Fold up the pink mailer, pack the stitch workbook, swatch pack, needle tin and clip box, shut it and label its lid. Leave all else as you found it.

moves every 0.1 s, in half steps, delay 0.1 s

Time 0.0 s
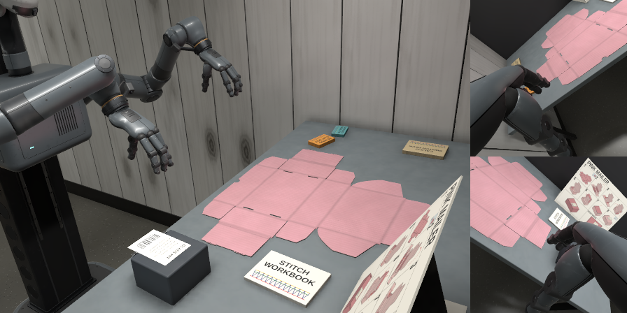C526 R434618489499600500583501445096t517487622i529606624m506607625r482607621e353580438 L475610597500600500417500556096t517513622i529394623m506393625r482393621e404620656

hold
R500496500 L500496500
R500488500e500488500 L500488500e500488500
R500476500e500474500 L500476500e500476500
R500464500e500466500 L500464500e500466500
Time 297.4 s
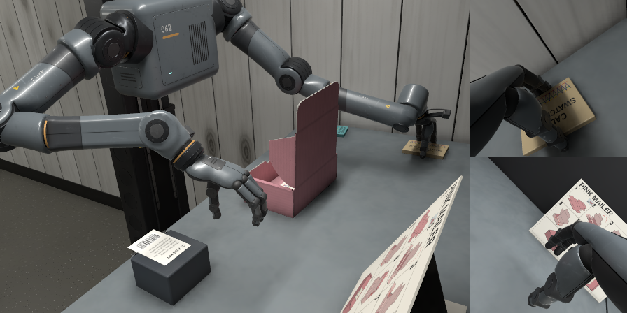C526 R489623429513599496594486469078t517499624i528594625m506594625r483594621e371575454 L636657558509600498445503417082t516501625i528403626m506402625r483401621e534595570

Lt502486501m500503500r500502500
Lm500503500r500502500
Lt502485501i499509501m500504500r500502500
hold
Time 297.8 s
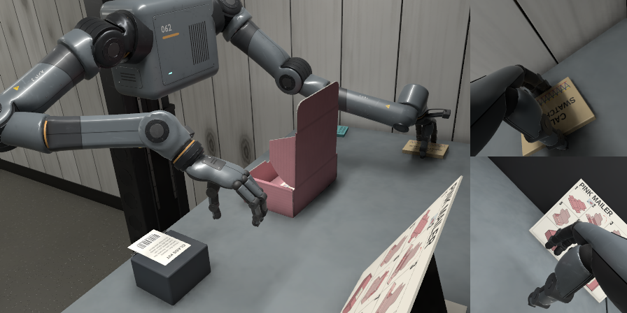C526 R489623429513599496594486469078t517499624i528594625m506594625r483594621e371575454 L635657558509600498445503417081t516500625i528404626m506403625r483402621e534595570

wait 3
Lt502484501r500503500
hold
hold
L502498501
L500492500500502500500
L498482499
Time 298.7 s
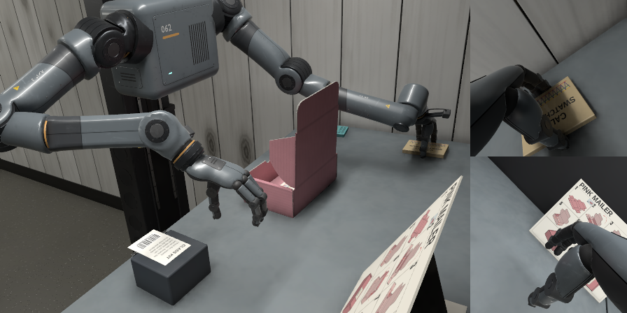C526 R489623429513599496594486469078t517499624i528594625m506594625r483594621e371575454 L636656558508600498445503417080t517500625i528404626m506403624r483403621e534595570

L496474499500504500500t500484501i500510501m500504501r500503501
L491460496500512500500
L485448494500520500500
L479442492500526500500
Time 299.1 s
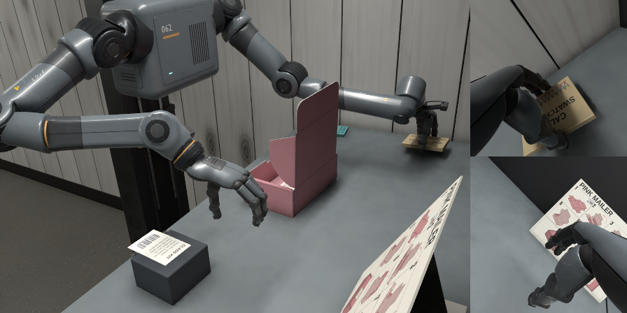C526 R489623429513599496594486469078t517499624i528594625m506594625r483594621e371575454 L634649557508600497439503421080t517500625i528404626m506404625r483403621e532598572

L477440491500528500500i500509501m500504500r500502500
L477440491500528500500
L480446493500524500500e487516522
L486462492500518500500e495508521
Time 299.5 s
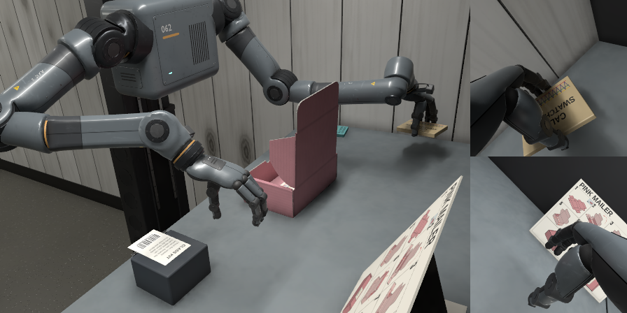C526 R489623429513599496594486469078t517499624i528594625m506594625r483594621e371575454 L629636556508600495424503435080t517500625i528404626m506404625r483403621e525605577

L491476496500512500500
L497488498
hold
L500500500
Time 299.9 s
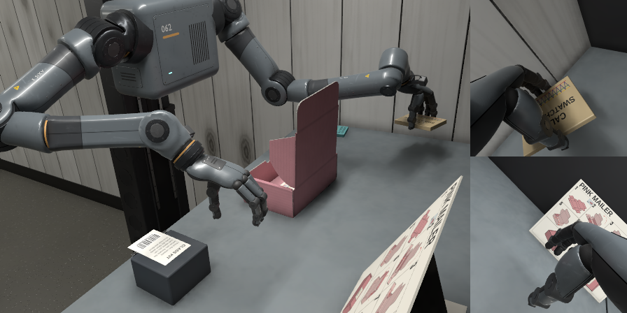C526 R489623429513599496594486469078t517499624i528594625m506594625r483594621e371575454 L627632555508600495419504441080t517500625i528404626m506404625r483403621e524606580

hold
B499500500
B492500499
B478500496
L496496502500500500500 B464500493
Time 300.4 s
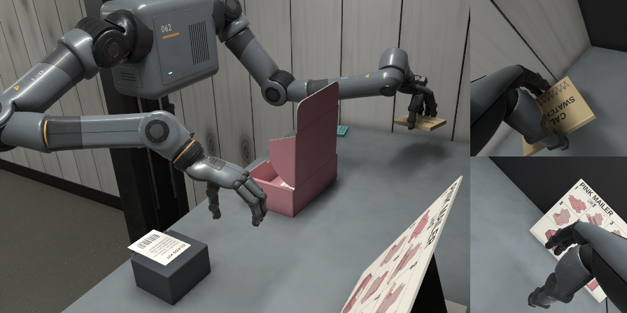C526 R487624430513599496594486469078t517499624i528594625m506594625r483594621e367575457 L626633555507600495419503441080t517500625i528404626m506404625r483403621e520606582

B453500492
B445500491
B443501490
B446501489
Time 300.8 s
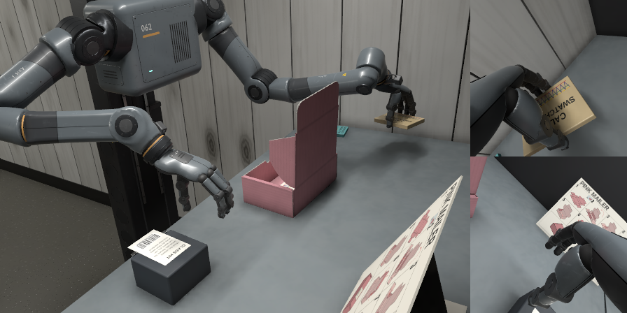C526 R466623442513599495593486467078t517499624i528594625m506594625r483594621e346575472 L608632564508600495418503443080t517500625i528404626m506404625r483403621e503606593

L501500498 B454500492
B465500496
B480500497
hold
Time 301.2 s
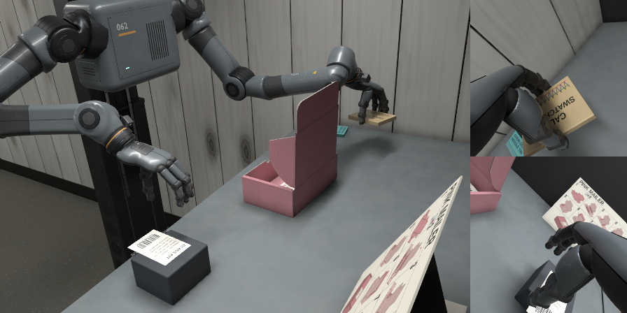C526 R448622453514599495592485464078t517499624i528594625m506594625r483594621e332575484 L593631571508600494417503445080t517500625i528404626m506404625r483403621e491606601

hold
hold
hold
hold
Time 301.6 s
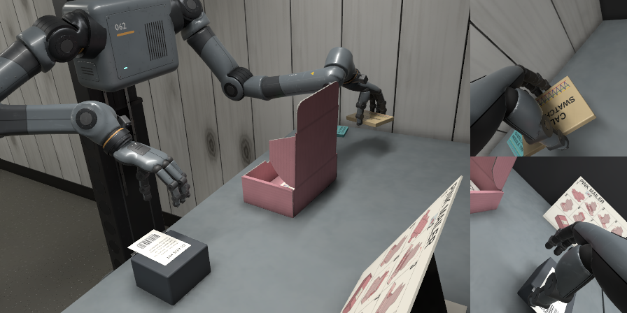C526 R449623452513599495592486464078t517499624i528594625m506594625r483594621e332575483 L594632570507600495417503445080t517500625i528404626m506404625r483403621e491606601

hold
hold
hold
L488500496500504500500t500485501i500510501r499503500
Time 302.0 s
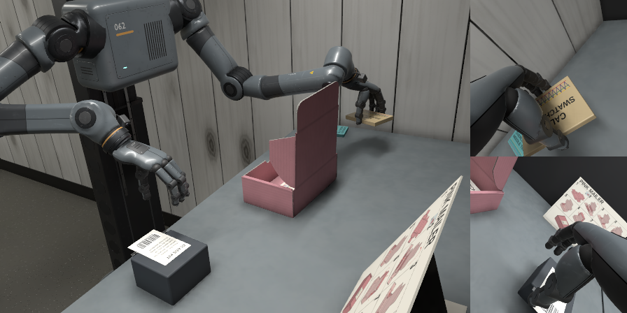C526 R448623453513599495592486464078t517499624i528594625m506594625r483594621e332575483 L593632571507600495417503445080t517500625i528404626m506404625r483403621e491606601

L467496494500512500500
L442494489500520497500e464528541
L421494484500528497500e450534553
L409494480501532498500e444534556
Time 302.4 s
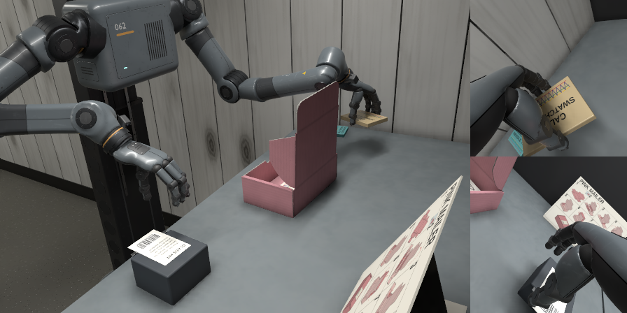C526 R448623452513599495592486464078t517499624i528594625m506594625r483594621e332575483 L584631569508599494411504455080t516500625i528405626m506404625r483404621e483612608

L404494477501534498500e447526561
L404496477501536498500e447522561
L403496478501536498500i500509501r499503501e443518550
L403494478501534498500e442514545
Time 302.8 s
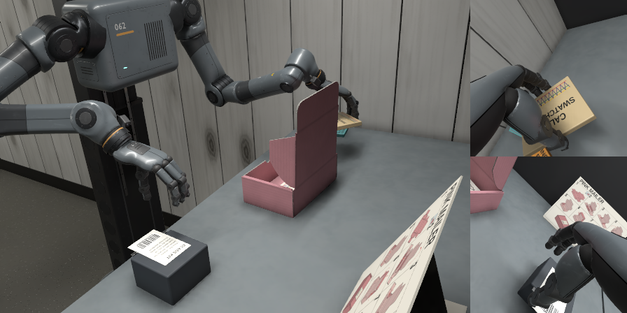C526 R448623453513599495592486464078t517499624i528594625m506594625r483594621e332575483 L566630564509599493403507476080t516500625i528405626m506404625r483404621e474616618

L401494477501534498500
L404494477501536498500t501485501i500509501r499502500
L407494476500536500500i500509501r499501500
L411496470500534500500i500509501r499502500
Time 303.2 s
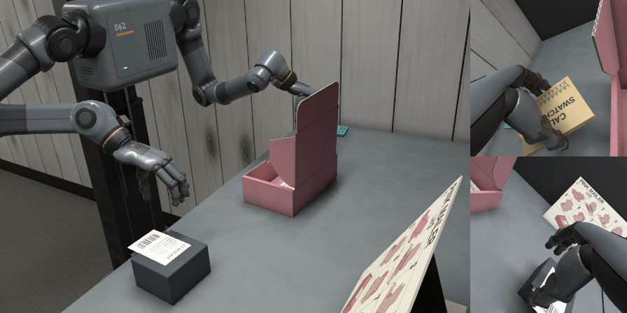C526 R448623453513599495592486464078t517499624i528594625m506594625r483594621e332575483 L542629559509599491401509505080t516501624i528405626m506404625r483404621e459618630

L421496459501534498500
L437498441500536497500i500509501r499502500e499498512
L452498422498536499500i500509501r499502500e519500494
L459496415498534499500i500509501r499502500
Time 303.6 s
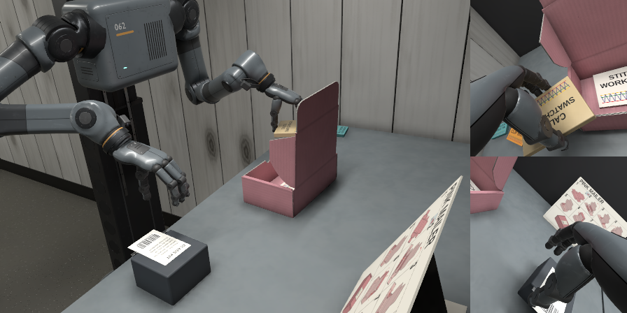C526 R448623453513599495592486464078t517499624i528594625m506594625r483594621e332575483 L526628548508599489406511531080t516501624i528405626m506404625r483403621e458618632

L459494412498534499500i500509501r499503500
L454494416498534499500t502485501i500509501r499503501
L454492426498532499500i500509501r499503501
L464494443498524499500i500509501r499503501
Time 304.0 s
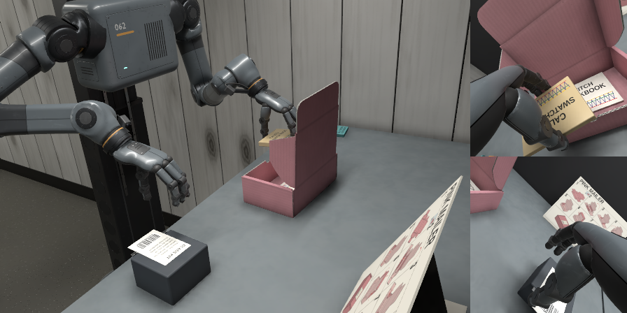C526 R448623452513599495592486464078t517499624i528594625m506594625r483594621e332575483 L518627532506599487415512551080t517501624i528405625m506404625r483404621e461619627

L478496465498514499500i500509501r499501500
L490498483t500485501i500509501r499501500
L498498496499502502500i501509501r499501500
Li501509501r499501500
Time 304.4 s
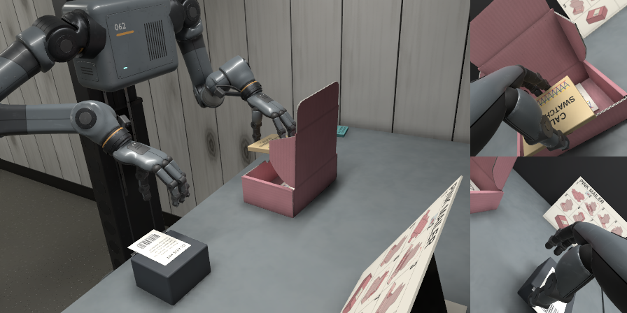C526 R448623453513599495592486464078t517499624i528594625m506594625r483594621e332575483 L512626523506599486422513561080t517500624i528405625m506404625r483403621e464619623

Li501509501r499502500
Li501509501r499502500
Li501509501r499502500
L504504498i501509501r499502500
L514508490i501509501r499502500
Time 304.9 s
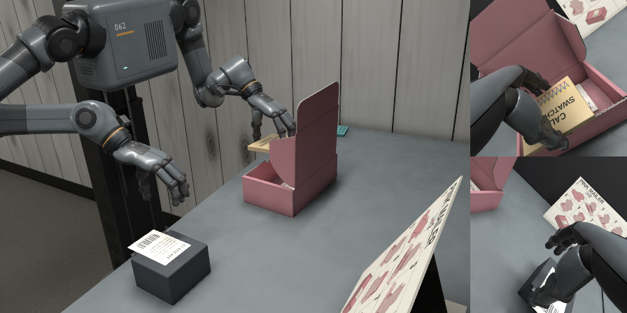C526 R448623453513599495592486464078t517499624i528594625m506594625r483594621e332575483 L512626523505599485422513561080t517500624i528405625m506404625r483403621e464619623

L528514478i501509501r499502500
L544524465i501509501r499502500
L548534463500500500500i501509501r499503500
L542542468502500501500i501509501r499503501
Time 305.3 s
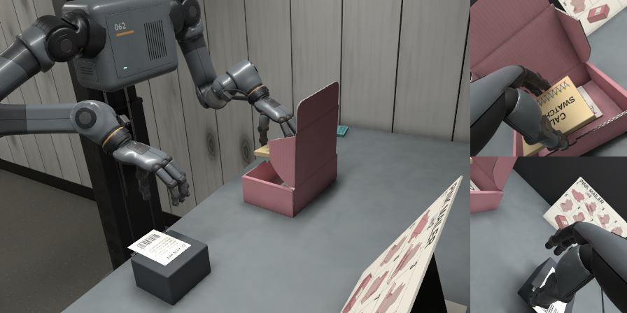C526 R448623453513599495592486464078t517499624i528594625m506594625r483594621e332575483 L519631517505599486422513562080t517500624i528405625m506404625r483404621e468618617

L531548477502500504500i501509501r499503501
L516552487504500505500i501509501r499503501
L506554495505500506500i501509501r498501500e507498497
L503552500504500508500i501509501r498501500
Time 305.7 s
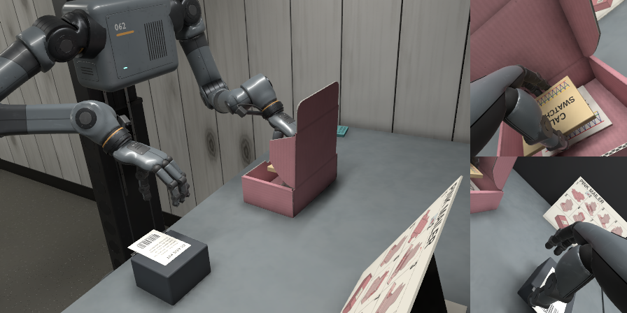C526 R448623453513599495592486464078t517499624i528594625m506594625r483594621e332575483 L525642513501599489422508562080t517501624i528405625m506404625r483404622e471617614

L502544501504500505500i501509501r498501500
L500530500502500504500i501510501r498502500
L500516500i501510501r498502500
Li501509501r498502500
